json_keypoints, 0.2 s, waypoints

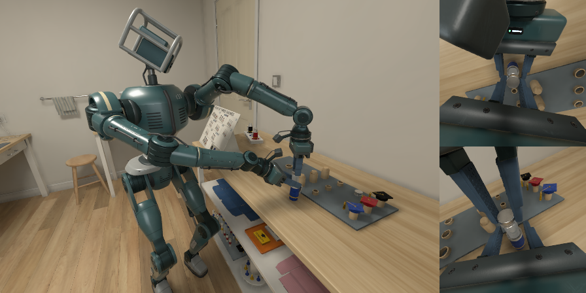R 572 260 81, 55 68 -48, 77 -64 -2, 44. L 574 264 128, 0 -1 -100, -65 76 0, 26. Base. Camera 881 -393 484, -70 62 -34, 68 73 -5
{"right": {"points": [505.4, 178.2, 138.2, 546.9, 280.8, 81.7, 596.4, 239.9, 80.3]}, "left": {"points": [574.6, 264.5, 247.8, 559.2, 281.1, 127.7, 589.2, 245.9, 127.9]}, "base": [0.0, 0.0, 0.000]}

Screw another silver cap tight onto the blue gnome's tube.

{"right": {"points": [502.6, 173.6, 140.4, 540.3, 276.6, 81.0, 593.4, 233.8, 79.7]}, "left": {"points": [574.6, 264.4, 247.9, 562.4, 277.2, 127.8, 586.0, 249.6, 128.0]}, "base": [0.1, 0.0, 0.000]}
